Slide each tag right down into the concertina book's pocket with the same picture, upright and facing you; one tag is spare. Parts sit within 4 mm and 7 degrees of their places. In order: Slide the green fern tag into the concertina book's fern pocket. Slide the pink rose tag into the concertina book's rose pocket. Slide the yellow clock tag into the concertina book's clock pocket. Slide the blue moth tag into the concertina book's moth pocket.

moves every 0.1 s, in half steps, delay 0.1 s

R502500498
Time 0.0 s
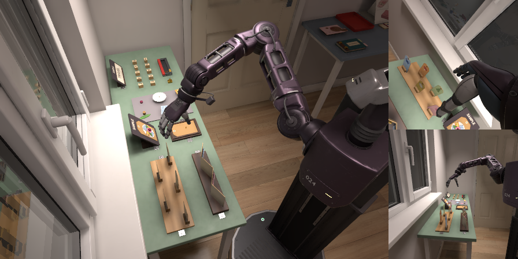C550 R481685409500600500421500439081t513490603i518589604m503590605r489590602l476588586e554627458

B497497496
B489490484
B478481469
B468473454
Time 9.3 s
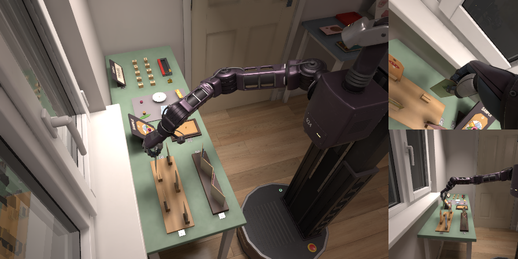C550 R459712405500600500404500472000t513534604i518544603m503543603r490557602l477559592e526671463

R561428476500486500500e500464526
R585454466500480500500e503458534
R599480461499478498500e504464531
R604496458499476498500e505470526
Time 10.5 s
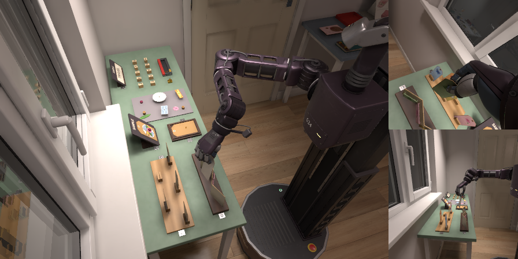C550 R514699383500600498425499433000t513535604i518544603m502543602r489557602l477559592e526661467

R541536482500490500500
R516534495
R504522499
R502508499
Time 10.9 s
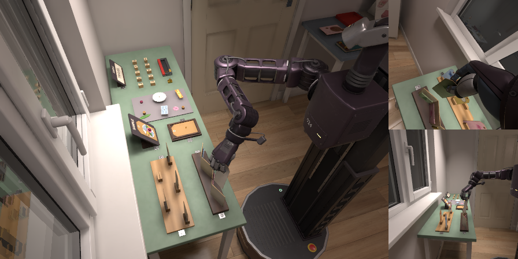C550 R521706381500600498430499429000t513535604i518544603m502543602r489557602l477559592e526665465

hold
hold
hold
hold
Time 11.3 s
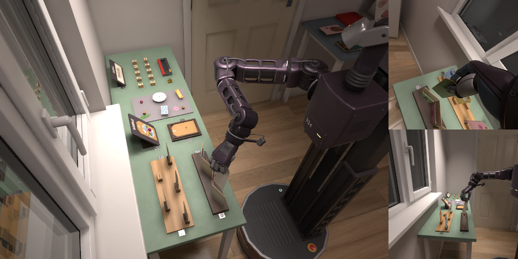C550 R521707380500600498430499429000t513535604i518544603m502543602r489557602l477559592e526665465

R499510498501494490500e501494502
R498522497503490479500e501496504
R497538495502492484500e501510502
R499548496
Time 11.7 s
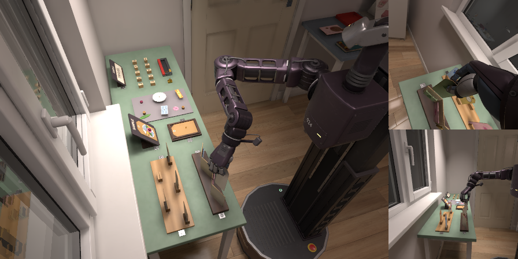C550 R521711380509600500433506426000t513535604i518544603m502543602r489557602l477559592e526665466

R498548494
R496542493500500500500
R496536493
R498532497
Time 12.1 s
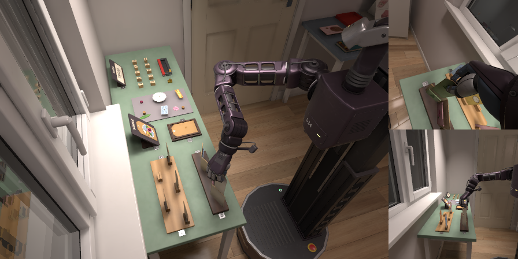C550 R520720379510599500434506425000t513535604i518544603m502543602r489557602l477559592e527671465

R501530497
R501530497502500499500
R499534496504500495500
R499538496506500494500
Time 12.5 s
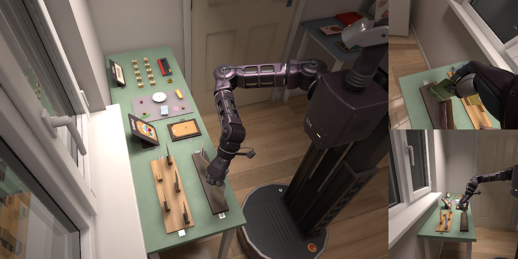C550 R519727379512599501434508425000t513535604i518544603m502543602r489557602l477559592e527675464

R499538496
R501534497502500499500
R502522499502500499500
R502512499
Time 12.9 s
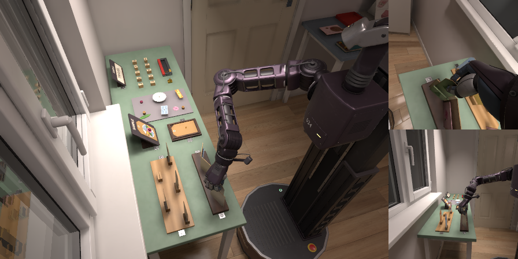C550 R519734378514599503434511426000t513535604i518544603m502543602r489557602l477559592e528678462

hold
hold
hold
Rt499502499i500497498m501500500
Rt501500500i500499500m500499500
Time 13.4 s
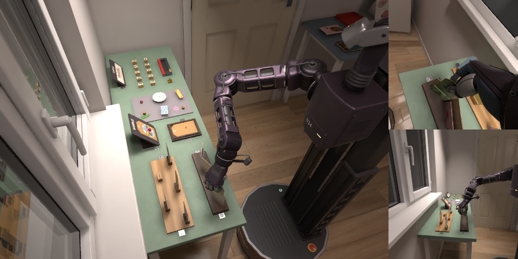C550 R519734378514599503434511426000t513535604i518544603m502543602r489557602l477559592e528678462

Rt500498500i500502500m500502500r500502500l500502500
R502494499t500497500i500505501m499504500r500505500l500505500
R502474499t499490500i500511501m499511501r500508500l500508500
R502450499t500489500i500512502m499509502r500503500l500504500e493466504
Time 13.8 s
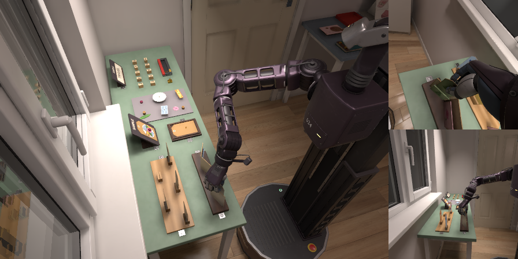C550 R519732378514599503434512426005t513530604i518549604m502547603r489561602l477563592e528677462

R494424506500502500500t500492500i500507501m501509502r500498500l500498500e492452510
R484412515501506502500i500502501r500494500l500493500e494448520
R460432541501514504500e502460539
R436464563501522504500m501502501e509472554
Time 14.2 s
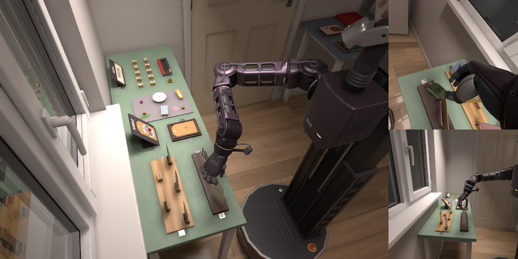C550 R515717383513599503430511429021t513523604i518556605m503556605r489558602l477560592e527668466

R421488576500526507500
R419498577500526507500i500501500
R419502577502526506500
R422502578502526506500
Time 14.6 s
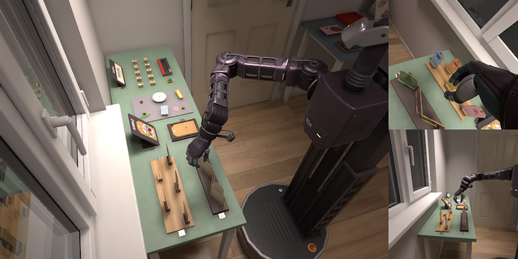C550 R497716399509600500418508443022t513522604i518557605m503557605r489557602l477559592e530666478

R422502578501526509500
R422500578501526509500
R420500579501526509500e511496524
R424504574502524506500e508496516
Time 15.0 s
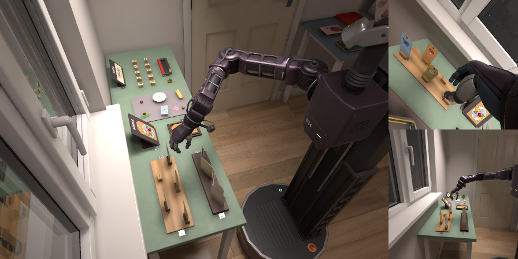C550 R480717415504600500409503459022t513522604i518557605m503557605r489557602l477559592e533666484

R432522564502522506500e505508508
R446546552502518506500e505520504
R469566533501512504500e503532498
R489574512e503534493
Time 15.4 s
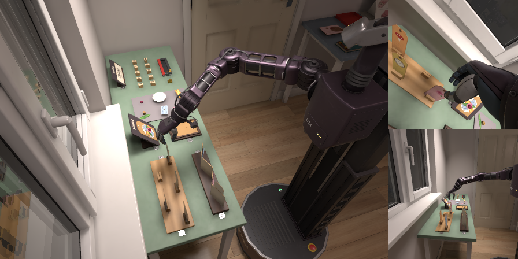C550 R468725427501600500404501472022t513522604i518557605m503557605r489557602l477559592e534670485

R500568500e501530490
R502552496
R503530498
R504514499
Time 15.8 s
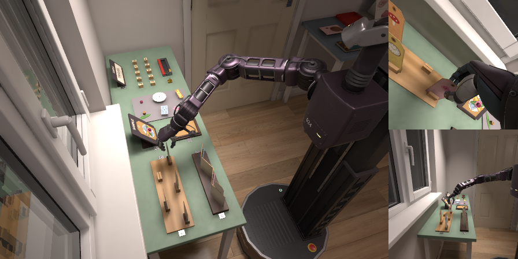C550 R468736427501600500404500472022t513522604i518557605m503557605r489557602l477559592e534675483

R502502499
hold
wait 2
Rt500506500i501497500m499497500
Ri501495499m500496500
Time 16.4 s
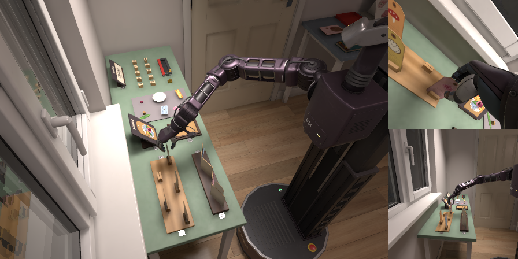C550 R468737427500600500404500472021t513523604i518557605m503556605r489557602l477559592e534675483

Rt500507500m500496500
Rt501507499i500495499m500496499
Rt501508499i499496499m500495499
Rt501508499i499496500m500495499
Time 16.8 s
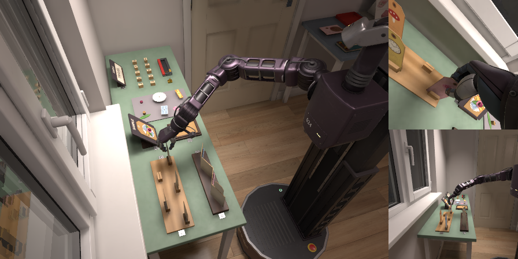C550 R468737427500600500404500472006t513532604i518550604m503551605r489557602l477559592e534675483

Rt501506499i499496499m500496499
Ri500496499m500495499
Rt500503499i500495498m500495498
Rt500504498m501495498
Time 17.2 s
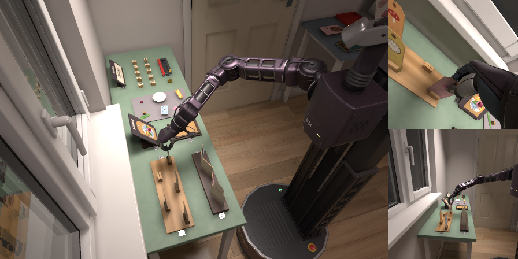C550 R468737427500600500404500472000t514536604i518547603m503547604r489557602l477559592e534675483

Rt500507498i500495499m501495498
Rt500509497m501495498
Rt500511496m501494497
R503490498t499511496i499494498m500494497
R503476498t499512496
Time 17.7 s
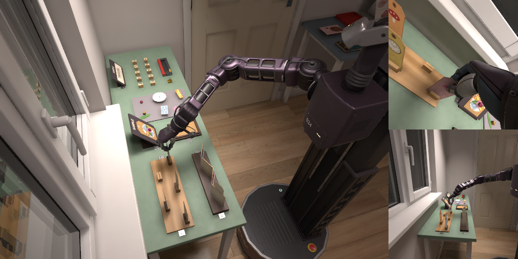C550 R468737427500600500404500472000t514536604i518546604m504546604r489557602l477559592e534675483

R502456499
R502440499
R503422498
R503404498
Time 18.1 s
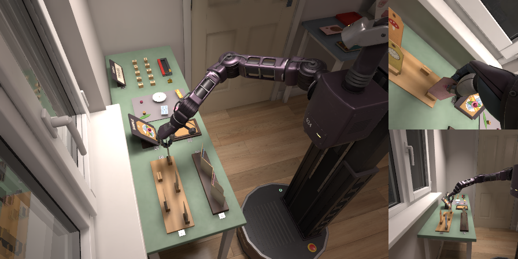C550 R468727427500600500404500472000t513536604i518546604m504545604r489557602l477559592e534670485

R507392496e500448512
R513390491500502500500e501448509
R533406478500506500500e499456506
R562434459500512500500e497468499
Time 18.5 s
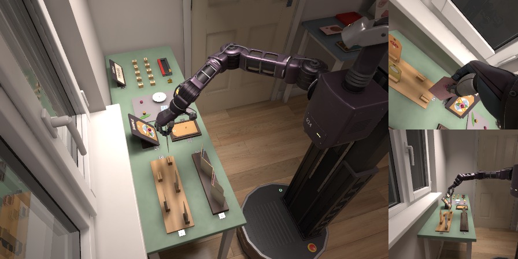C550 R470706426500600500404500473000t513536604i518546604m504545604r489557602l477559592e534660486

R582464446499514498500
R591482438497516499500
R594496436499516498500
R596500435499518498500
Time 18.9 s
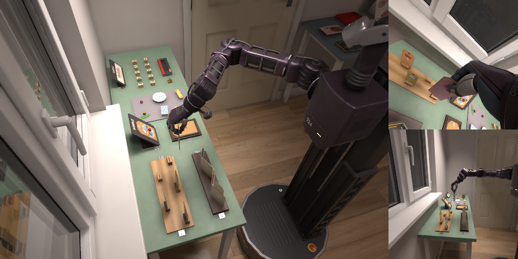C550 R486699415500600498401500483000t513536604i518546604m504545604r489557602l477559592e532658483

R594500436499518498500e489382440
R594500436499518498500e493372423
R590504441499518498500e497406416
R587514443497516499500e499434407
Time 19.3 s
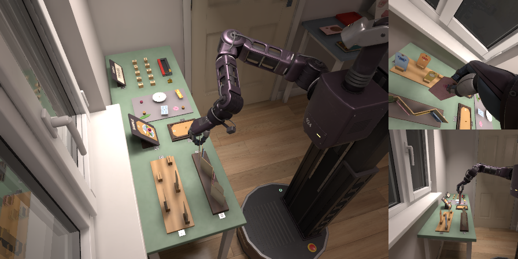C550 R506699402500600498400500496000t513536604i518546604m504545604r489557602l477559592e530637468

R567526456497512499500e502452415
R538536475499506498500e503470438
R515532490e501488466
R505520497e502492482
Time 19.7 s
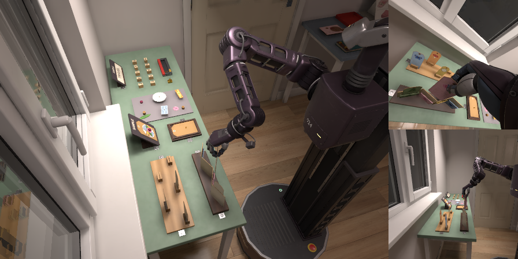C550 R517705394500600497400500503000t513536604i518546604m504545604r489557602l477559592e530630455

R502508499e503490491
Re506486491
hold
hold
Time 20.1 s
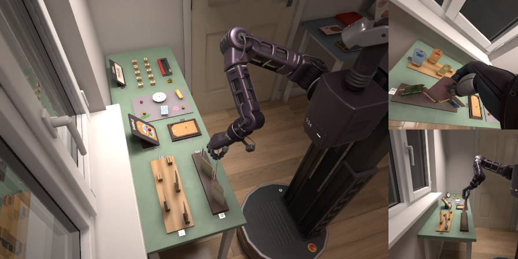C550 R517707394500600496400500503000t513536604i518546604m504545604r489557602l477559592e531628453

hold
R500510500499502506500e499502491
R500524500497502509500e498504482
R502536499496502508500e496508476
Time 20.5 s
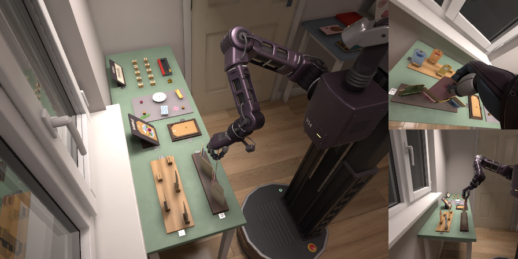C550 R517709395498600496400498504000t513536604i518546604m504545604r489557602l477559592e531628451

R501542497e493516478
R497544499
R493540500
R496536501
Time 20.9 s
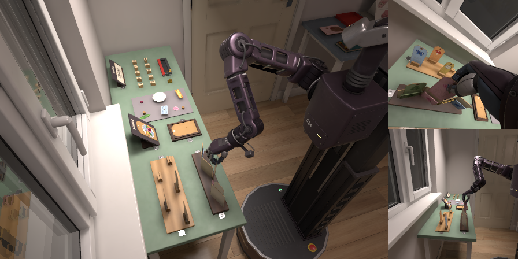C550 R516717395496600494400496504000t513536604i518546604m504545604r489557602l477559592e529633448

R497530499
R499530498500500500500
R499530498501500497500
R500534500499500496500
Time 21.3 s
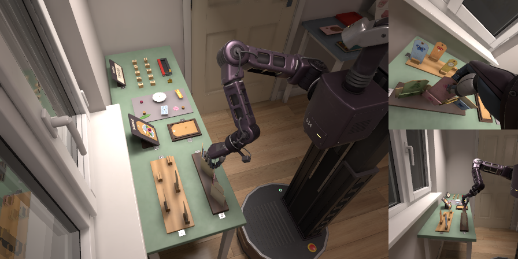C550 R515724395496600494400497504000t513536604i518546604m504545604r489557602l477559592e527639447

R499538498498500494500
R500538500498500494500
R497532499499500496500
R500522500
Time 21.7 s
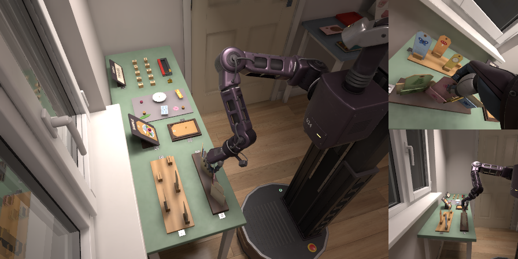C550 R514732395501600493400501504000t513536604i518546604m504545604r489557602l477559592e526645447

R502512499
hold
hold
Rt499501499i500497499m500498499
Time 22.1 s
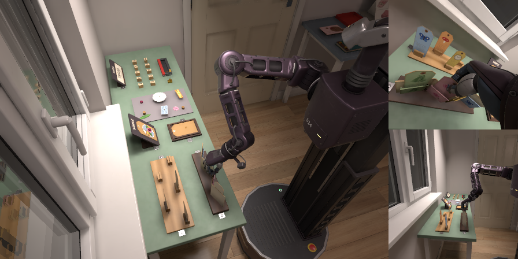C550 R514734395501600493400501504000t513536604i518546604m504545604r489557602l477559592e526646447

Rt500499500i500499500m500499500
Rt500498500i500502500m500502500r500502500l500502500
R503496498t500497500i500505500m500505500r500505500l500505500
R503478498t500489500i500512501m500508500r500510500l500509500
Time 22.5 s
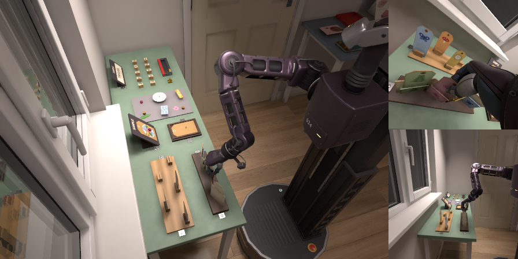C550 R514734395501600493400502504001t513534604i518548604m503547604r489559602l477560592e526646447

R501456497t500488500i500511501m500510501r500505500l500505500
R496432498i500505501r500499500l500499500
R489420498500496500500t499496500i500501500m500504501r500493500l500494500e516438521
R459432496503488501500i500499500r500493500l500494500e515450526
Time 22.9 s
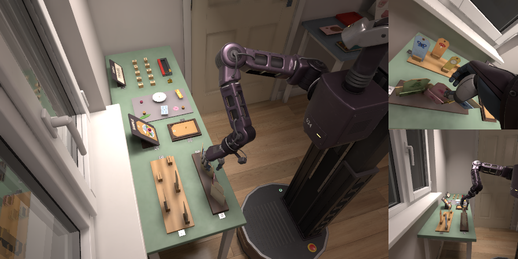C550 R513722395501600493400501503021t513522604i518557605m503556605r489562603l477563592e528637451

R428456492506480501500e504492538
R409480493506476501500e493534540
R401496496504474502500e491540530
R400506494505474504500e490546518
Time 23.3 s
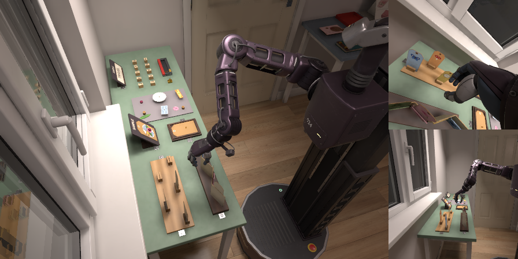C550 R495716394502600497401501487021t512522605i518556605m503556605r489557603l476559592e527639458

R406514492505476504500
R426534493505480504500
R449554495502486503500
R476568497501492502500
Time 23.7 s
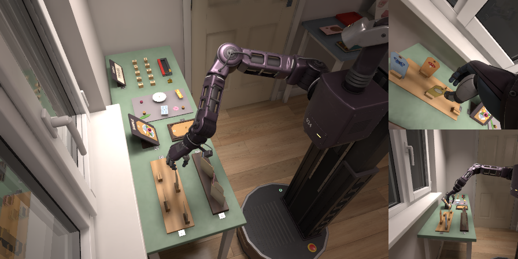C550 R479722393500600500404500473021t512522605i518556605m503556605r489557603l476559592e525648456

R492572498
R502560499
R504546499
R503526498
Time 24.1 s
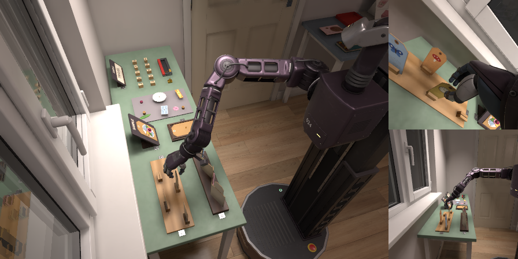C550 R478735393500600500404500472021t512522605i518556605m503556605r489557603l476559592e525658454

R502512499
hold
R502500499
hold
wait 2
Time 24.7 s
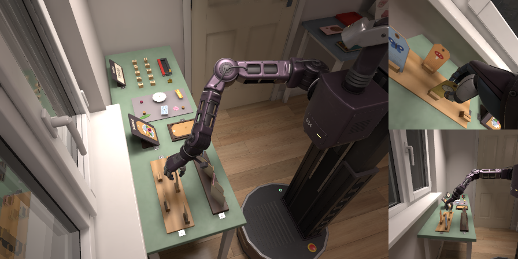C550 R478737393500600500404500472021t512522605i518556605m503556605r489557603l476559592e525659453

Rt500507500i501497500m500497500
Ri501495500
Rt501508499i500495499m500497500
Rt502509499i500494499m500496500
Rt502509499i499494499m500496500
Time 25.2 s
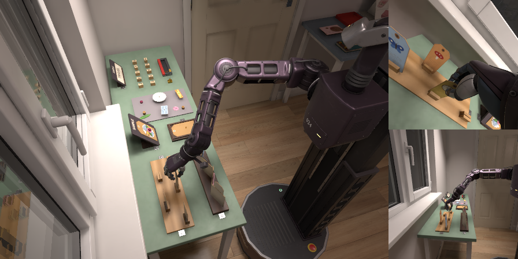C550 R478737393500600500404500472008t513531604i518551604m503553605r489557603l476559592e525659453

Rt501507499i500495499m500496500
Ri499494498m500495499
Rt500503499i499494498m500495499
Rt500504498i499494497m500495498
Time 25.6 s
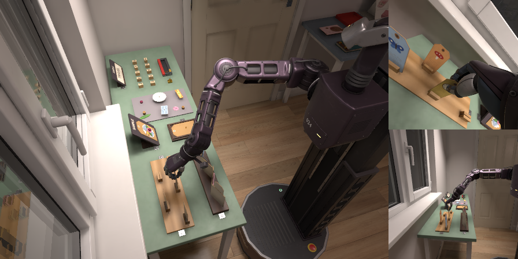C550 R478737393500600500404500472000t514535604i518546604m503547604r489557603l476559592e525659453

Rt500505498i500494497m500495498
Rt499506498m500494497
Rt499508497i500494498m501494497
Rt499510496m501494497
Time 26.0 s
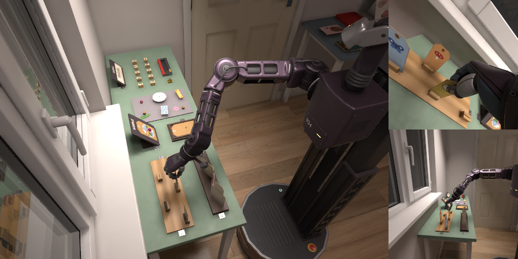C550 R478737393500600500404500472000t513535604i518545603m503545603r489557603l476559592e525659453

R502490499e499506510
R503476501
R504460499
R503444498
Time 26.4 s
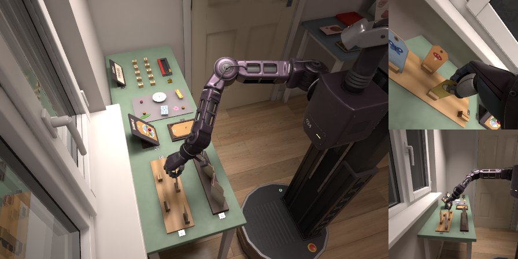C550 R478733393500600500404500472000t513535604i518545603m504544603r489557603l476559592e525658456

R503428498
R503408498e506442513
R506394498e510432515
R509392503500498500500e513434520
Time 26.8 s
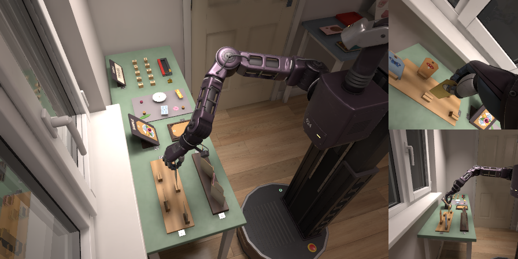C550 R478715393500600500404500472000t513535604i518545603m504544603r489557603l476559592e526647458

R526406514500490500500
R551430526499478498500
R571456539497468499500
R580480545496464498500
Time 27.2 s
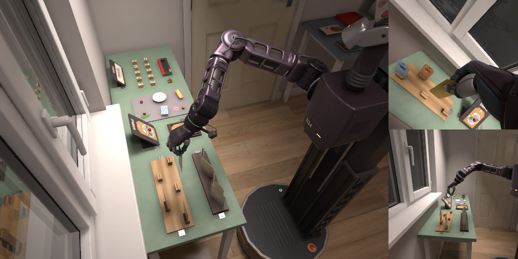C550 R487700398500600499409499459000t513535604i518545603m504544603r489557603l476559592e530638471

R584494548496464498500e533496583
R585500545498464497500
R582508544499464498500
R578518542497466499500
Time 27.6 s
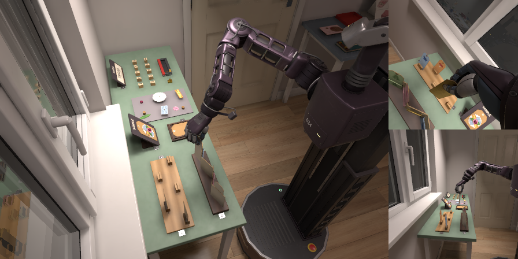C550 R504699408501600497422499437000t513535604i518545603m504544603r489557603l476559592e538638488

R561530534498474497500
R534538519499486498500
R515536505499494498500
R503522498
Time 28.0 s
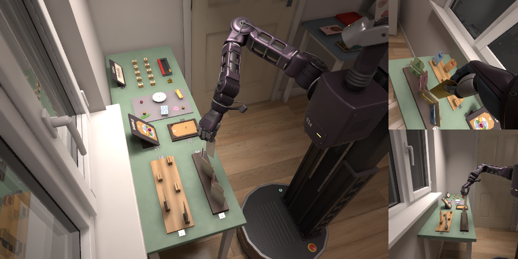C550 R512706413502600496430498428000t513535604i518545603m504544603r489557603l476559592e541644495

R501508497
R502502499
hold
hold
hold
